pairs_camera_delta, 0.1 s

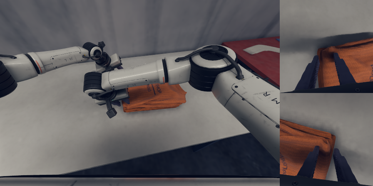R -85 50 570, 18 30 94, -96 26 10, 38. L -115 -117 703, 33 23 92, 90 -36 -24, 38. Base. Head 0 52. Camera 562, 0 -62 -78

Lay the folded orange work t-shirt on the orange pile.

R: position x=-11 y=+2 z=-1 rotation rx=+0.2 ry=-0.4 rz=+0.2 | L: position x=-10 y=+2 z=-1 rotation rx=+0.0 ry=-0.1 rz=+0.0 | base forward=+0 left=+0 turn_left=+0.0 | head pan=-0.1 tilt=+0.0
